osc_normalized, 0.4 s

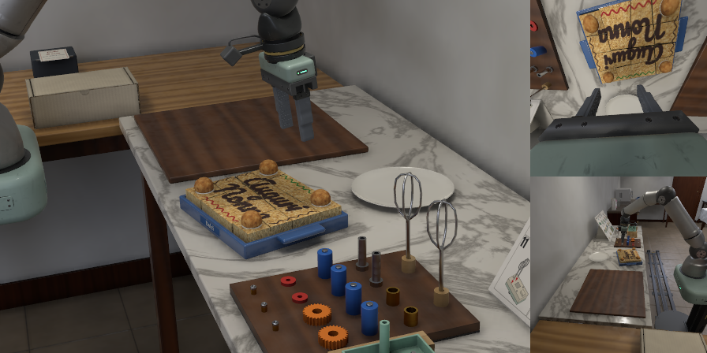R 540 -306 969, 12 0 -99, -12 99 -2, 66. Base. Camera 112 -1574 1441, 26 89 -38, 95 -30 -5

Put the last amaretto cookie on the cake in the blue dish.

[-0.159, 0.214, 0.217, 0.001, 0.159, 0.139, -1.00, 0.000, 0.000, 0.000]
